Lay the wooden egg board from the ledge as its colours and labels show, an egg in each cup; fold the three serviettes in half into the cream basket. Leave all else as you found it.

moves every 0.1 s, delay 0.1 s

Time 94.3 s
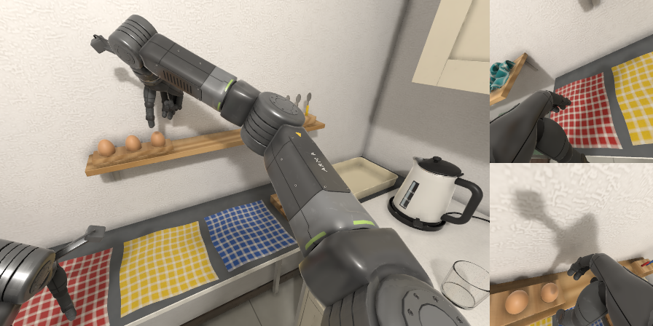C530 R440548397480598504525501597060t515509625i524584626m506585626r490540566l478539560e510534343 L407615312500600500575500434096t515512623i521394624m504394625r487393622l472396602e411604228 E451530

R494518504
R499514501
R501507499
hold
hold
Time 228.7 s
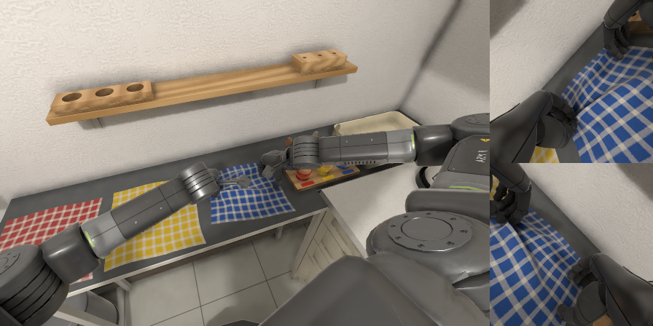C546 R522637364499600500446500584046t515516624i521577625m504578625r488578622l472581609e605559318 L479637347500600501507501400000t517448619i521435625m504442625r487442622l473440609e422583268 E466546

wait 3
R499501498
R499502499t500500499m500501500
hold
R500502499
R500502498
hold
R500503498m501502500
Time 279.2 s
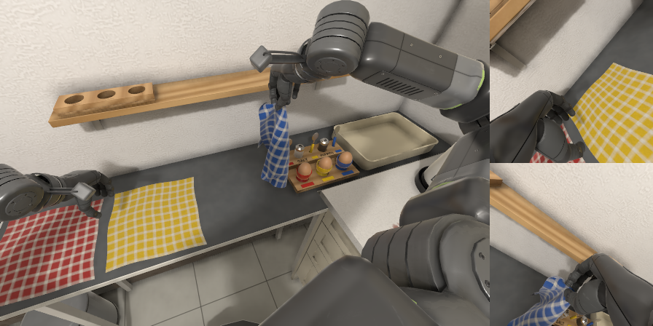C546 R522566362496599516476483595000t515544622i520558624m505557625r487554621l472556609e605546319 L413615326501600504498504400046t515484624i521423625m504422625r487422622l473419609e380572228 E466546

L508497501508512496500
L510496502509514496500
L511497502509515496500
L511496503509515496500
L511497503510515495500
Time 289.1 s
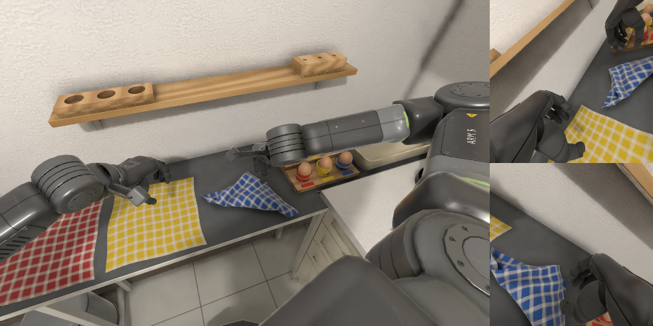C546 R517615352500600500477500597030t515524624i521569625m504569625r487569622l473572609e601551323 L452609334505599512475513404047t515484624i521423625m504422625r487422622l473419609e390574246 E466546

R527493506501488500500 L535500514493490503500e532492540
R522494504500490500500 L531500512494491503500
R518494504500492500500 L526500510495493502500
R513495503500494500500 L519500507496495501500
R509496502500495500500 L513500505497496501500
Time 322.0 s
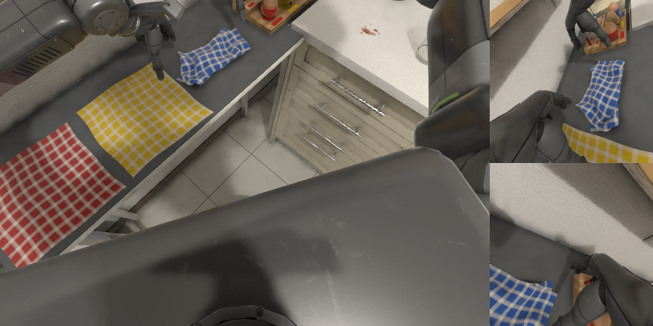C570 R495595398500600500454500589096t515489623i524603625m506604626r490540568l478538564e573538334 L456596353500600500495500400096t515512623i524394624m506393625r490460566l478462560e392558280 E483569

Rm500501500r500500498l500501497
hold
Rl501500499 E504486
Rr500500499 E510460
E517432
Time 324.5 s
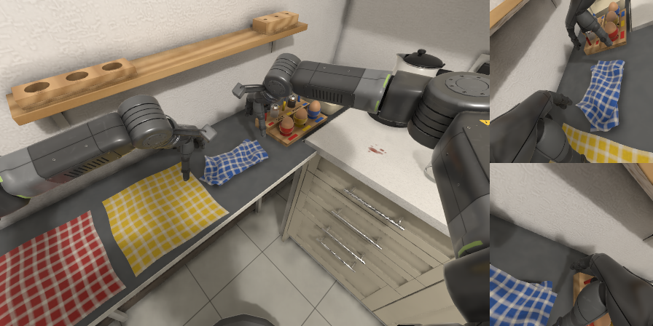C547 R511603390500600500465500594090t515495624i523598626m506602625r490540566l479539560e583546319 L469603349500600500485500401091t515505625i524399625m506398625r490460566l478462560e397565283 E489546

R499502499500511500500t500511500i500490500m500488500 L498499499500502500500t500490500i500512500m500512500
R500503499500514500500t500513500i500488500m500488500 L498499500t500491500i500511500m500512500
R500504499500516500500t500513500i500488500m500488500 L498498500500502500500t500489500i500511500m500512500
R500504499500518500500t500505500i500489500m500488500 L497498500500502500500t500490500i500511500m500512500
R500504499500518500500t500503500i500495500m500495500 L497498500500502500500t500499500i500501500m500501500
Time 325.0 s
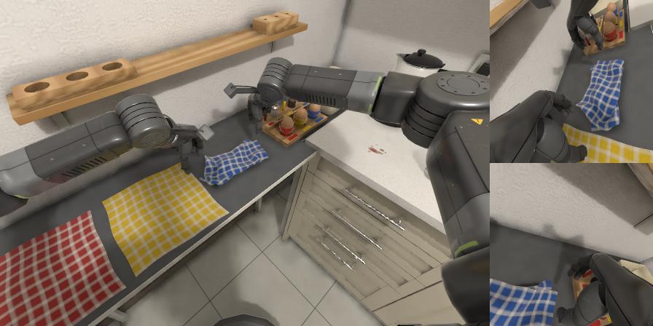C547 R511605390500600500487500599050t515516624i523580625m506582625r490540566l479539560e579546320 L468603350500600500482500402053t515486625i524419626m506418625r490460566l478462560e396565283 E489546

R500504499500518500500t500502500i500497500m500495500 L497499500500502500500t500493498i499503499m500503499r500500498l501499498
R499504499500517499500t500504500i500498500m500499500 L498499500501502500500t500498500i500503500m500504500r500500501l501499500
R500504499500517499500t500501500i500499500m500498500e483499504 L498499500501502500500t500498500i500503500m500503500r500500501
R499504499500518500500t500503500i500498500m500498500e483498503 L498499499500502500500t500493499i500506499m500505499r500500498l500500499
R500503499500518500500t500499500i501500500m500499500 L498498499500502500500t499500500i500501500m500501500r500500499l500500501
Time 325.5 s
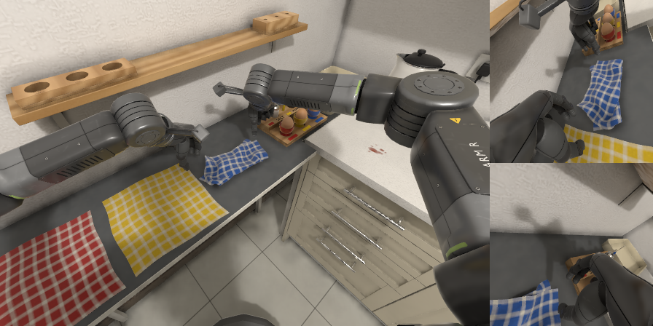C547 R511607390500600500518500598042t515518624i523575625m506576625r490540566l479539560e572546322 L466603350500600500478500402042t515481625i524424625m506424625r490460566l479461559e396565282 E489546

R500504499500518500500t500499500 L498498500500502500500t500502500i500499500r500500501l500500501
R500505499500517500500t500499500i500501500 L498499500500502500500
R500504499500517500500 L498499500500502500500t500502500r500500501
R500504499500517500500 L498499500500502500500
R500504499500518500500 L498499500500502500500
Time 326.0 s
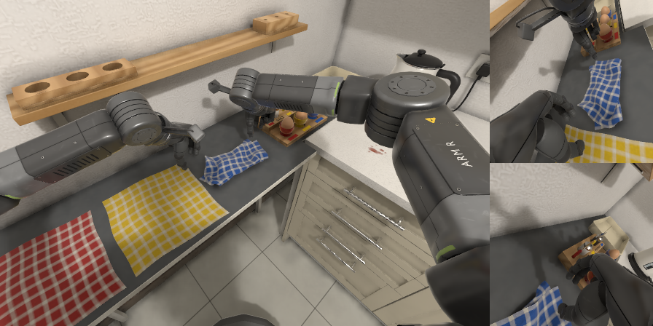C547 R511610390499600500548501588042t515518624i524575625m506575625r490540566l479539560e564548323 L465603351500600500475500403042t515482624i524425625m506425625r490460566l479461560e395565281 E489546

R500504499500518500500 L498499500500502500500
R500505499500517500500 L498499499500502500500
R500509499500514500500 L498499499500502500500
R501512499500510500500 L498498500500502500500
R502515500 L498498500500502500500
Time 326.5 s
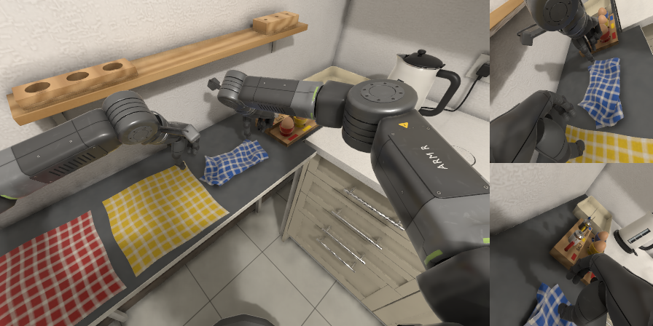C547 R511614390499600499570501571042t515518624i524575625m506575625r490540566l479539560e555552324 L464603351500600500472500404042t515482624i524425625m506425625r490460566l479461560e394565280 E489546

R501516500e494507500 L499498500
R502515500500500500500 L499499500500502500500
R501510499
R501508499
R501506499
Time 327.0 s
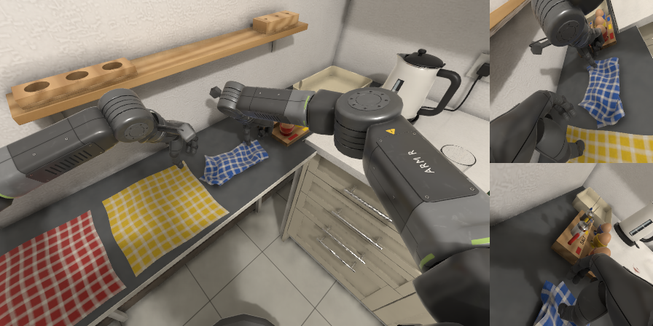C547 R511621390499600499572501569042t515518624i524575625m506575625r490540566l479539560e554555324 L463602351500600500469500405042t515482624i524425625m506425625r490460566l479461560e394565280 E489546

R501503499 L500499499
hold
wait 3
R501498499 L501499499
R502498499
L502498499
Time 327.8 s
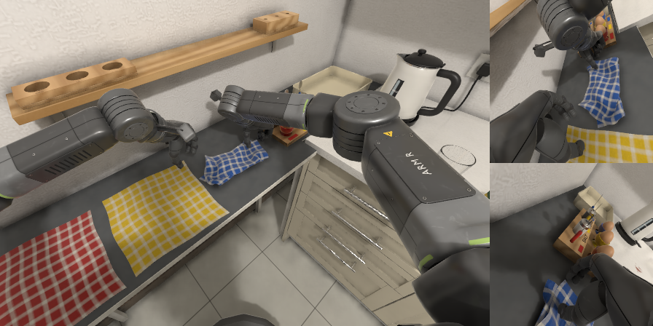C547 R512622391499600499572501569042t515518624i524575625m506575625r490540566l479539560e554556324 L463602351500600500469500405042t515482624i524425625m506425625r490460566l479461560e394565280 E489546

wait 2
L500499499
hold
R500500499
R500501499
R500502499
R501502499
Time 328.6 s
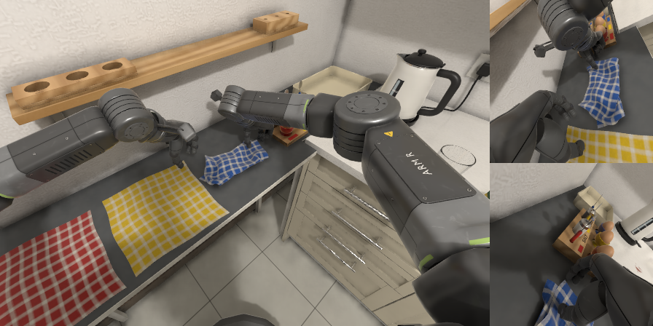C547 R512623391499600499572501569042t515518624i524575625m506575625r490540566l479539560e554556324 L463602351500600500469500405042t515482624i524425625m506425625r490460566l479461560e394565280 E489546

R501502499
R501502499
R500502499
R500503499
hold
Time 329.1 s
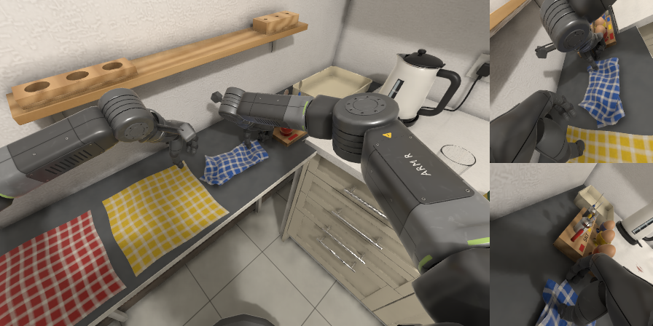C547 R512624391499600500572501569042t515518624i524575625m506575625r490540566l479539560e554557324 L463602351500600500469500405042t515482624i524425625m506425625r490460566l479461560e394565280 E489546

hold
hold
Rt500501500m501500500
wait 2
R501503499t500505500i500495500m500495500
R502503500
R503503501i500495500m500495500
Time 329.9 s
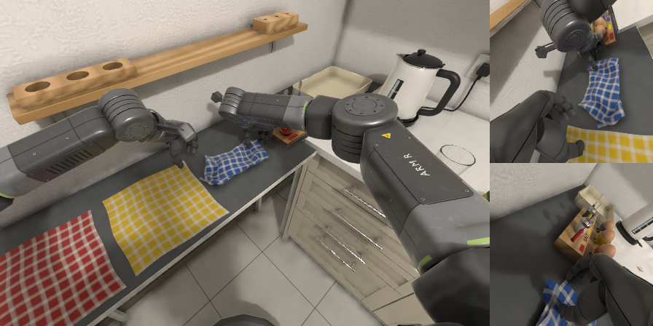C547 R512624391499600500572501569039t514518624i523573626m507571625r490540566l479539560e554557324 L463602352500600500469500405042t515482624i524425625m506425625r490460566l479461560e394565280 E489546

R504503501t501506500i500494500m500495500
R504503501t501501500i500494500m500495500
R504503501500500499500i500494500m500495500
R504503501i500493500m500495500
R503503501i500493500m500495500
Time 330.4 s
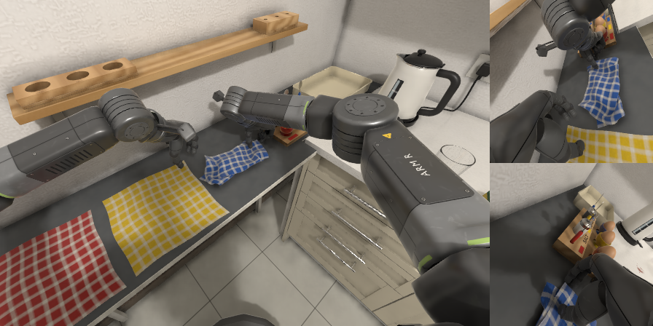C547 R513624392499600500572501569033t514517625i524566626m507564625r490540566l479539560e554557324 L463602352500600500469500405042t515482624i524425625m506425625r490460566l479461560e394565280 E489546

R503503501i500493499m500495500
R503503500i500493499m500495500
R503503500i500493500m500495500
R504503501i500495500m500495500
R504503501i500494500m500495500
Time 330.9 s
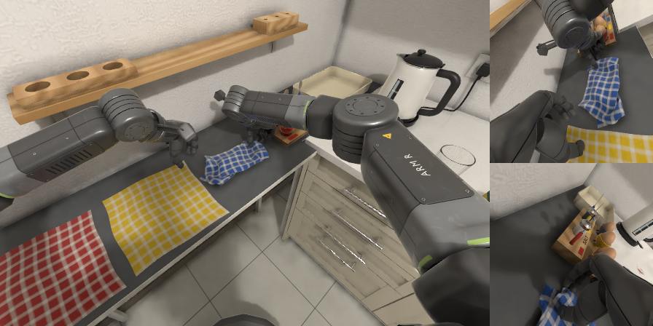C547 R514624393499600499572501569025t514516625i524556626m507556625r490540566l479539560e554557324 L463602352500600500469500405042t515482624i524425625m506425625r490460566l479461560e394565280 E489546

R504503501i500494500m500495500
R504503501i500494500m500495500
R504503501i500494499m500494500
Rt501511499i499497499m499498499
Rt501520497i498494498m499496497r500501498l500501498
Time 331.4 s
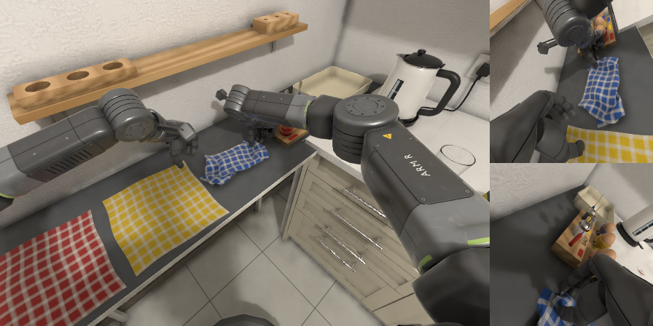C547 R515624394499600499572501569018t514515625i524548625m507549626r490540566l479539560e554557324 L463602352500600500469500405042t515482624i524425625m506425625r490460566l479461560e394565280 E489546

Rt502527495i497492497m499493496r500500497l501500497
Rt502524494i498492496m499492496r500500497l501500497
Rt502517495i498493497m499493497r500500497l501500497
Rm499493497r500500497
Rt501516496r500500497l500500498
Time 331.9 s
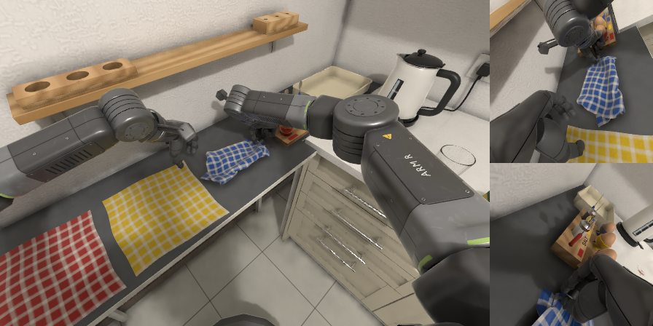C547 R515624394499600499572501569000t515531623i523545624m505544623r490540562l479540555e554557324 L463602351500600500469500405042t515482624i524425625m506425625r490460566l479461560e394565280 E489546

Rt501517495r500500497l500500498
Rt501518495l500500498
Rr500501498l500501498
Rr500501498
Rl500501499
R501501499r500501499l500501499
R501499499500499500500
R502496500500498499500r500501499l500501499
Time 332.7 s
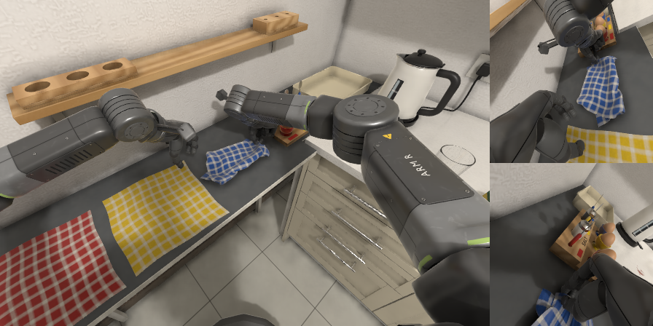C547 R515624394499600499572501569000t516531623i523545624m507545624r490541557l478541552e554557324 L463602352500600500469500405042t515482624i524425625m506425625r490460566l479461560e394565280 E489546

R502492500501498499500r499501499 L501499499
R502488499501497499500r499501499
R502485499501496499500r500502499
R502483500501495499500
R502483500501495499500r500501500
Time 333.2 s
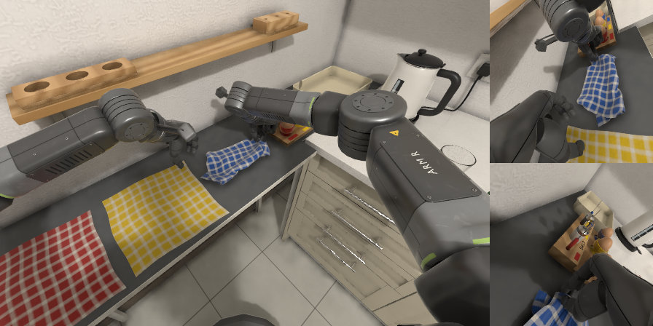C547 R516619394501600501568499573000t516531623i523545624m507545624r490543556l478542551e557554324 L464602351500600500469500405042t515482624i524425625m506425625r490460566l479461560e394565280 E489546

R502483500501496499500
R502482500501496499500
R502484499501496499500
R502485500501496499500e504491500
R501487500501497500500e502489500
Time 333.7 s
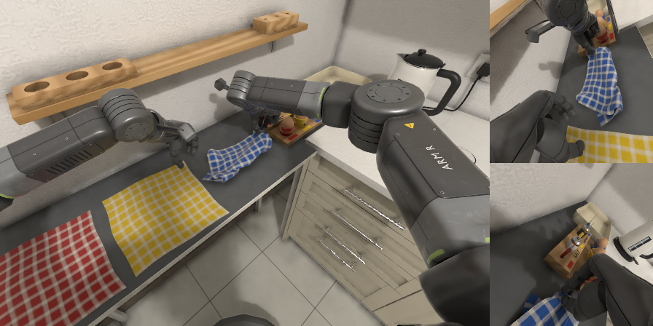C547 R517612395503600503563496578000t516531623i523545624m507545624r490543556l478542551e561550324 L464602351500600500469500405042t515482624i524425625m506425625r490460566l479461560e394565280 E489546

R501489500501497500500e502491500
R501491499e502496500
R501494499501498499500
R501495499
hold
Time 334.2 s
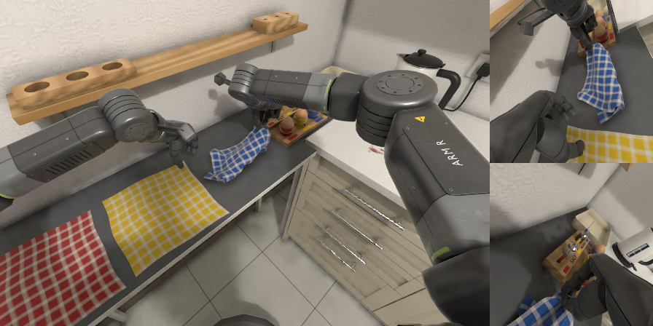C547 R517607395504600504559494581000t516531623i523545624m507545624r490543556l478542551e562547323 L463602351500600500469500405042t515482624i524425625m506425625r490460566l479461560e394565280 E489546

hold
hold
hold
L502500501501501501500t500501500i500499500m500498500
L504501504t500504500i500496500m500496500
L507503507500502500500
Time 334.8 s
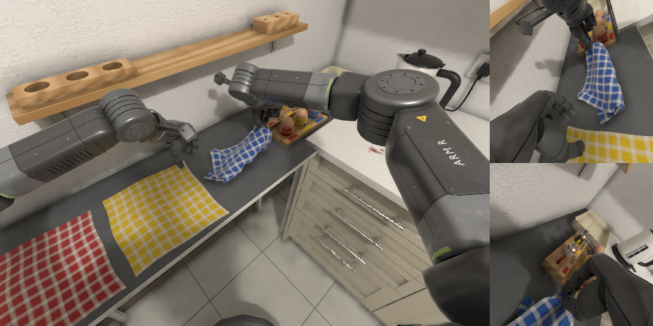C547 R517607395504600504559494580000t516531623i523545624m507545624r490543556l478542551e562547324 L464603352500600500468500405045t515483624i524423625m506423625r490460566l479461560e394565281 E489546

L509504509500503500500
L512505511500504500500
L514506513500505500500
L514507515500505500500
L514507515501504500500
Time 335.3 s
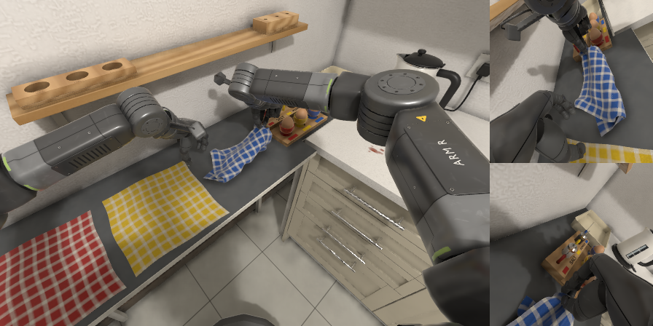C547 R517607395504600504559494580000t516531623i523545624m507545624r490543556l478542551e562547323 L470606359500600500461500408050t515485624i524421625m506421625r490460566l479461560e401566285 E489546

L514507515501504500500
L514507515501505500500
L514506515501506500500
L513507515501506500500
L511508515500505500500
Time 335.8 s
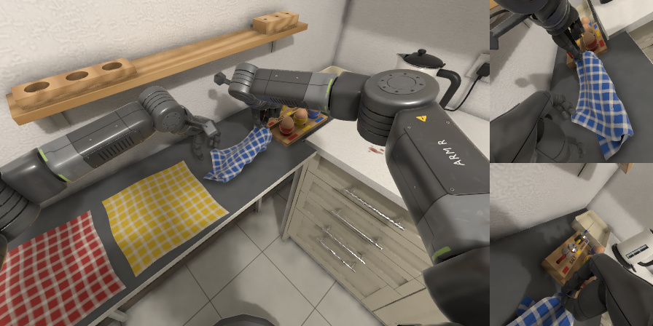C547 R517607395504600504559494580000t516531623i523545624m507545624r490543556l478542551e562547323 L477610367499600501453500412050t515486624i524421625m506421625r490460566l479461560e409568290 E489546

L509510516500505500500
R500499499 L506511516500505500500
L503513515500505500500
L501513512500504500500
L500513508501503500500
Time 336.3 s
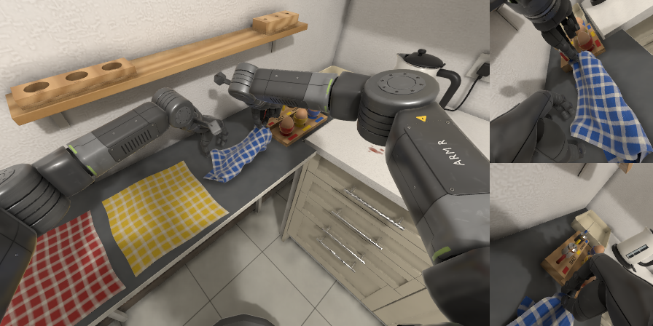C547 R517607395504600504559494580000t516531623i523545624m507545624r490543556l478542551e562547323 L479616374499600500446499416050t515486624i524421625m506421625r490460566l479461560e416570293 E489546

L500512504
L500511501e503502501
L500508499e502501501
L499505499
hold
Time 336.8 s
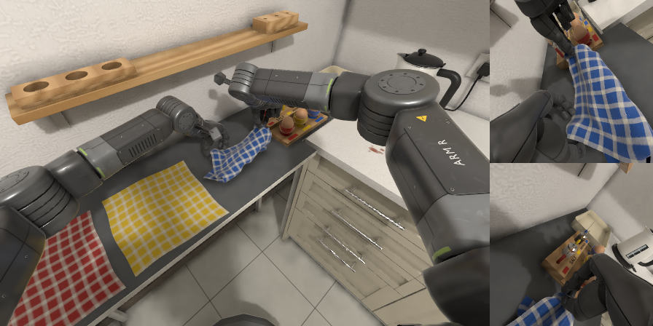C547 R517607395504600504559494581000t516531623i523545624m507545624r490543556l478542551e562547323 L480622376499600500445500417050t515486624i524421625m506421625r490460566l479461560e419572293 E489546

hold
hold
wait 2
L500500499
L500501499
L500502498
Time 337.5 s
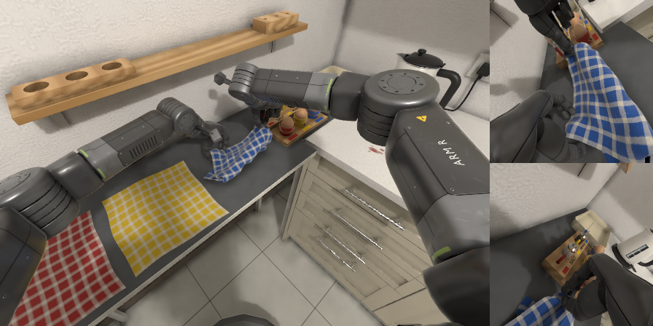C547 R517607395504600504559494580000t516531623i523545624m507545624r490543556l478542551e562547323 L480623376499600500445500417050t515486624i524421625m506421625r490460566l479461560e419572293 E489546

L499502498
L499502499
L499501499
L500501499
L500502498
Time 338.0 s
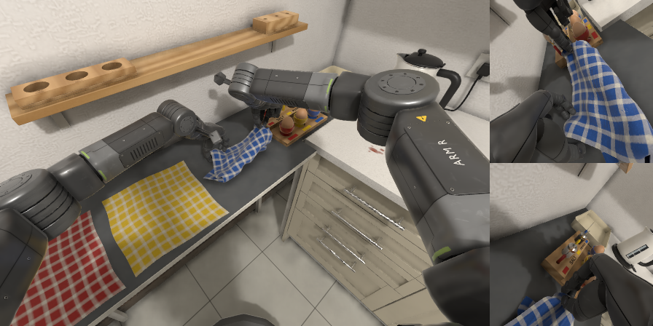C547 R517607395504600504559494580000t516531623i523545624m507545624r490543556l478542551e562547323 L479624376499600501445500417050t515486624i524421625m506421625r490460566l479461560e419573293 E489546

L500502498
L500503498
hold
hold
Lm501499500
hold
Li500499501m501499501
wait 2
L501503499t500497500i500503500m500503500
L501503500t500495500i500506500m500505500
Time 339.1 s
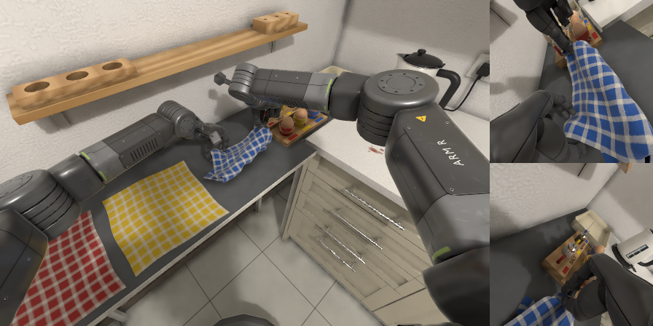C547 R517607395504600504559494580000t516531623i523545624m507545624r490543556l478542551e562547324 L480624377500600501445501417049t515486624i523421626m507421625r490460566l479461560e419573294 E489546

L502503501t500495500m500505500
L501503501t500495500i500506500m500505500
L501503500t500496500i500506500m500505500
L501503500t500496500i500506500m500505500
L501503500t500496500i500506500m500505500
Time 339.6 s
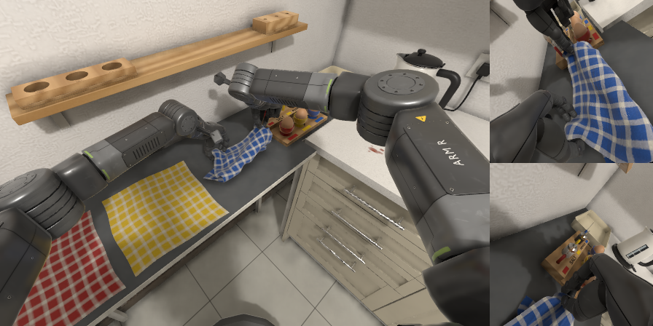C547 R517607395504600504559494581000t516531623i523545624m507545624r490543556l478542551e562547324 L480624378500600501445501417037t515480624i523428626m507429625r490460566l479461560e421573294 E489546

L501503500t500496500i500507500m500505500
L501503500t500495500i500507500m500506500
L501503500t500495500i500507500m500506500
L501503500t500495500i500508499m500506500
L501503500t500495500i500504499m500506500
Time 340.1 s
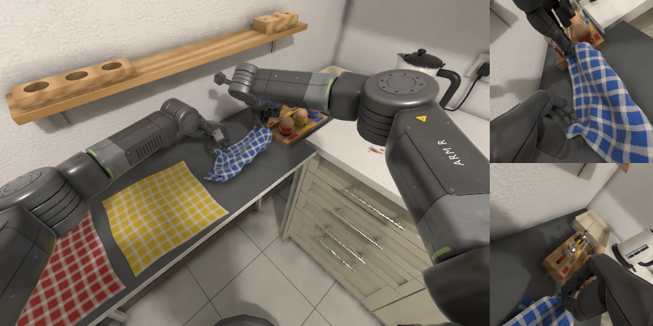C547 R517607395504600504559494580000t516531623i523545624m507545624r490543556l478542551e562547323 L481624379500600501445501417024t515474625i523434626m507437626r490460566l479461560e422573295 E489546

L501503500t500495500m500506500
L501503499t500495500m500506500
L501503500t500494500m500506500
L501503501t500493499m500507499
L501503501t500491499m500507499
